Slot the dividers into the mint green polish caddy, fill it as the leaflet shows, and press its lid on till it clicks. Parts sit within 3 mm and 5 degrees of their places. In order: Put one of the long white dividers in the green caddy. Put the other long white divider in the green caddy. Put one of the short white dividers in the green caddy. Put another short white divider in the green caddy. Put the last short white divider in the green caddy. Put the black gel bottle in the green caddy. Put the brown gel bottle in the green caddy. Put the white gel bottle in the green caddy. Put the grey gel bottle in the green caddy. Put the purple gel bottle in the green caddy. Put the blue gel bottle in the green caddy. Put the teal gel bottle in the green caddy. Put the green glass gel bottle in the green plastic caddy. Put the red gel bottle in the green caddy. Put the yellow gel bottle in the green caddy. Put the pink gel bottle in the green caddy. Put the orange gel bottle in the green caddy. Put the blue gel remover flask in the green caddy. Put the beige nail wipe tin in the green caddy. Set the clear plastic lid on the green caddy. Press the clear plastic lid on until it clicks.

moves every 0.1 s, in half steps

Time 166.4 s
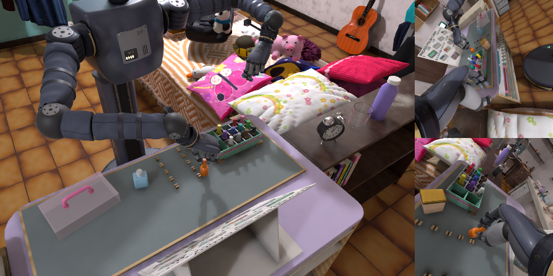C543 R501688426500600500590500544008t515533625i524556626m506556626r490540566l479539559e402634407 L547667524500600500553500585024t515473624i524434625m506434625r490460566l479461560e532622615

R500486500i499498499
R500466500500498500500t500507498i499497499r500500497
R501444501500488500500r500500497l501501498
R502430507500476500500l501501498
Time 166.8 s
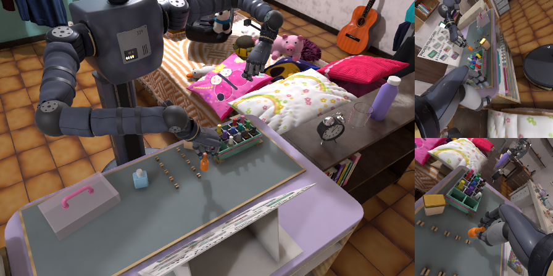C543 R501680426500600500587500549007t516534625i524556625m506556626r490540561l479540555e403632406 L547667524500600500553500585024t515473624i524434625m506434625r490460566l479461560e532622615

R508426518501470499500e527470503
R513428530501466499500r500501498l500501498
R519440547500464500500
R524452560500462500500
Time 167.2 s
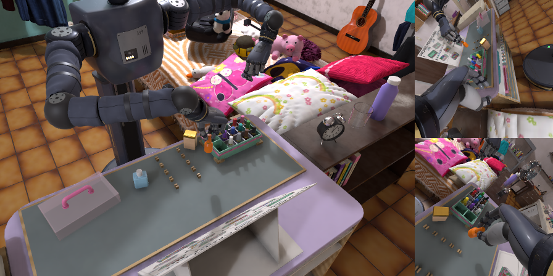C543 R505665434501600500571499570007t516534625i524556625m506556626r490541559l479541553e410626408 L547667524500600500553500585024t515473624i524434625m506434625r490460566l479461560e532622615

R530468568501462501500r500501499
R532480572501464501500
R532492575500464500500e564492531
R532496575501464499500
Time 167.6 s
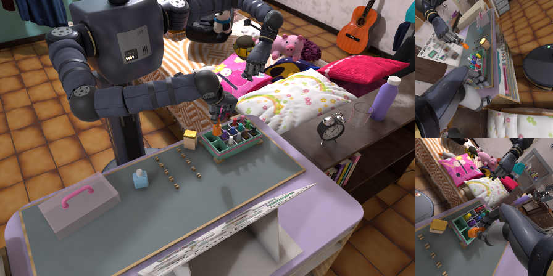C543 R512662450500600501549499587007t516534625i524556625m506556626r490542559l479541553e424625414 L547667524500600500553500585024t515473624i524434625m506434625r490460566l479461560e532622615

R531502576501464499500
R531508576500464500500
R531518573500464500500
R530526568501466499500
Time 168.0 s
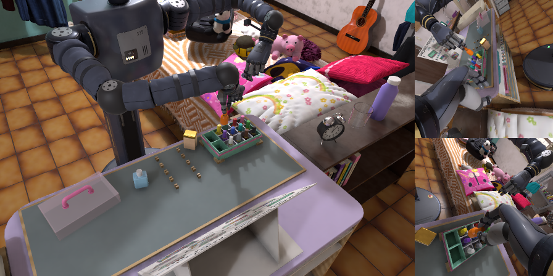C543 R518664464500600501526499596007t516534625i524556625m506556626r490542559l479541553e439626424 L547667524500600500553500585024t515473624i524434625m506434625r490460566l479461560e532622615

R522538550501468499500t499508498m500495498r500500499e549514547
R514544532500472500500l500500499e537506539
R505530515500484500500t499509497i499496498m499494497r500501498e521504522
Rt500509497m499494497e506502505
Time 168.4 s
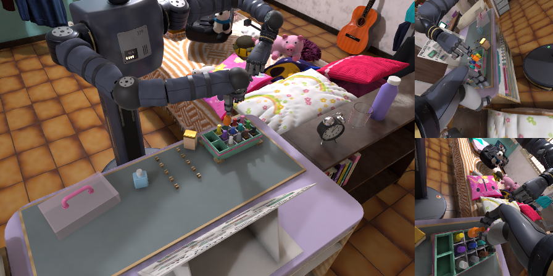C543 R522672472500600502507498600007t515534624i523556625m506556626r490542557l478541552e447628432 L547668524500600500553500585024t515473624i524434625m506434625r490460566l479461560e532622615

Rl500500499
hold
Rr499501499
Rl500501499
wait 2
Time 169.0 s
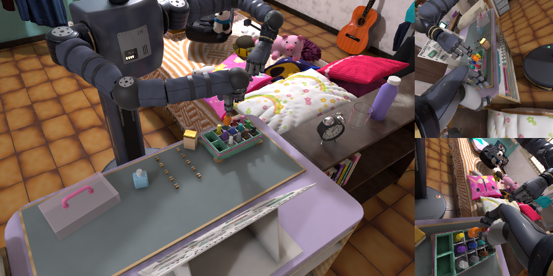C543 R522671472500600502507498600007t515534624i523556625m506556626r490543556l478542551e447628432 L547667524500600500553500585024t515473624i524434625m506434625r490460566l479461560e532622615

R497508500500500497500
R496518499500500492500
R496532499
R499542499
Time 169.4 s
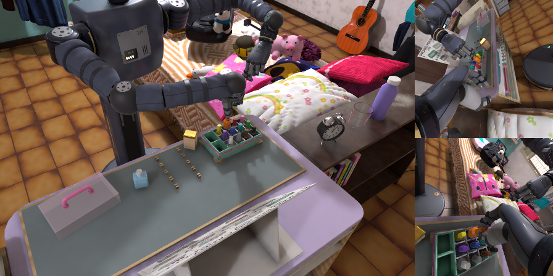C543 R521677472504600502507498600007t515534624i523556625m506556626r489543556l478542551e445631430 L547667524500600500553500585024t515473624i524434625m506434625r490460566l479461560e532622615

R500550500
R501552501
R499542501
R497526500e500506500
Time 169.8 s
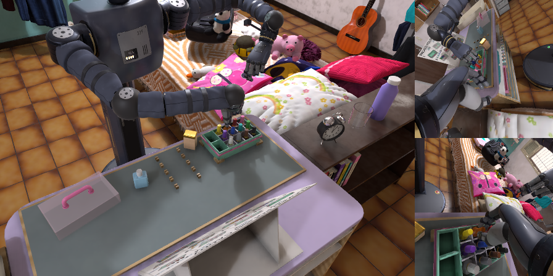C543 R521687472504600502507498600007t515534624i523556625m506556626r489543556l478542551e445637431 L547667524500600500553500585024t515473624i524434625m506434625r490460566l479461560e532622615

R499510499
hold
R500502500
hold
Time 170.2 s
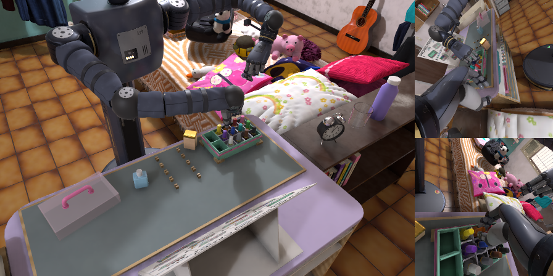C543 R521687472504600502507498600007t515534624i523556625m506556626r489543556l478542551e445637431 L547667524500600500553500585024t515473624i524434625m506434625r490460566l479461560e532622615

Rt500507498i500498499m500495498
R499500499t500502500i500499500m500498500
R499498499t500499500i500501500m500501500
Rt500498500i500502500m500502500
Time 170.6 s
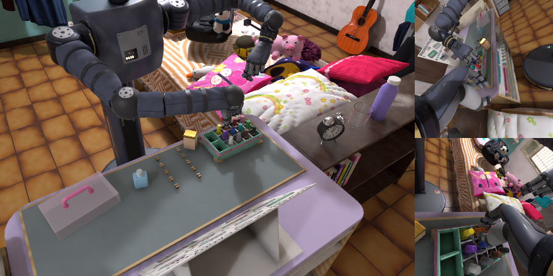C543 R521687472504600502507498600009t515533625i524557625m506557626r489543556l478542551e445636431 L547667524500600500553500585024t515473624i524434625m506434625r490460566l479461560e532622615

Rt500497500i500504500m500504500
Rt500496500i500505500m500504500
R500496500t500492500i500509500m500511499r500498503l501498503
R500478500t500494500i500508500m500509499r500499503l501497505
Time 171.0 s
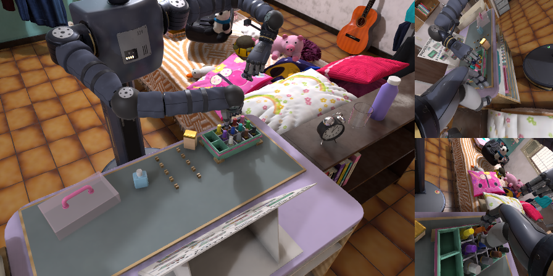C543 R521686472504600502507498600022t515527625i524564625m506565625r490542558l478541552e445636431 L547667524500600500553500585024t515473624i524434625m506434625r490460566l479461560e532622615

R497460497r500499505l500499503
R473458479500508500500t500499500m500502500r500499503l501498503
R448466459499514501500r501497504l501499504
R430480440499518501500r500498504e420492433
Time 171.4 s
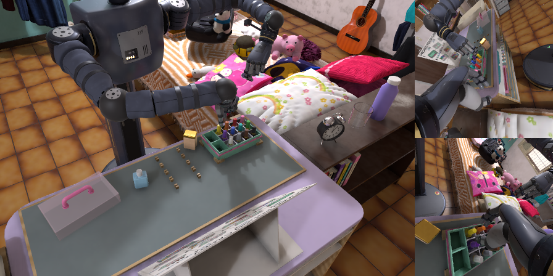C543 R516679468504600501513499599029t515525625i524568625m506569625r490541562l479539556e438633424 L547667524500600500553500585024t515473624i524434625m506434625r490460566l479461560e532622615

R424490435501520501500r500499504l500501503e409490434
R422496435501520501500r500500502l500500501
R423498436500518503500r500501502l500500501
R423500436500518503500
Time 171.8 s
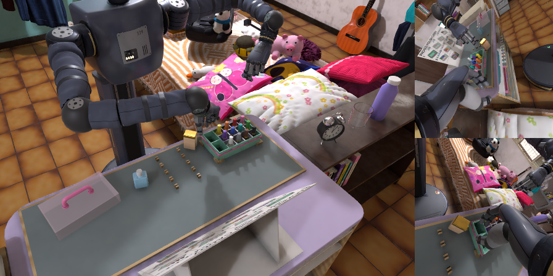C543 R497677452503600500529499596029t515525625i524568625m506569625r490540566l479539559e418632411 L547667524500600500553500585024t515473624i524434625m506434625r490460566l479461560e532622615

R423500436500520503500
R423500436500520503500e405496474
R424500435500520503500e403490480
R424500435500518503500e404492487
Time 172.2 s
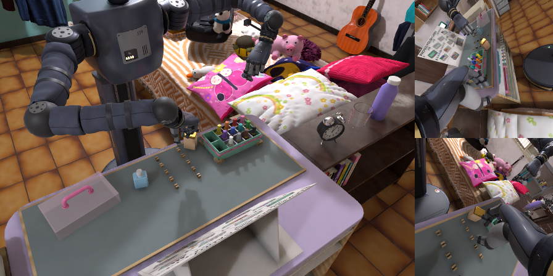C543 R480677437502600500543499590029t515525625i524568625m506569625r490540566l478539560e396632405 L547667524500600500553500585024t515473624i524434625m506434625r490460566l479461560e532622615

R423500436500518503500e406496494
R423500436500520503500e406494499
R423500436499520501500e410494505
R423502436500518500500e413494510
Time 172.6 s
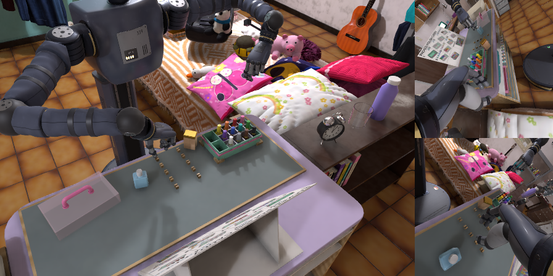C543 R463677423501600499556500583029t515525625i524568625m506569625r490540566l478539560e376631405 L547667524500600500553500585024t515473624i524434625m506434625r490460566l479461560e532622615

R425504437501518501500e421490513
R433508443500518503500
R447512455500514503500
R472508475
